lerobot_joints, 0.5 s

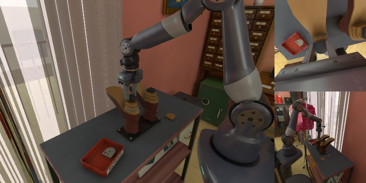R joints 19 31 86 0 63 15, 484 -144 220, 0 0 -100, -55 -83 0, 36. Torso joints 539. Camera 351 488 570, 14 -88 -45, -98 -17 3
{"j1.pos": 18.7, "j2.pos": 30.8, "j3.pos": 86.0, "j4.pos": -0.3, "j5.pos": 63.1, "j6.pos": 15.1, "grip.pos": 33, "t1.pos": 538.5}

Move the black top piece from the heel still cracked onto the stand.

{"j1.pos": 18.2, "j2.pos": 26.3, "j3.pos": 89.1, "j4.pos": -0.3, "j5.pos": 64.6, "j6.pos": 15.6, "grip.pos": 0, "t1.pos": 538.5}
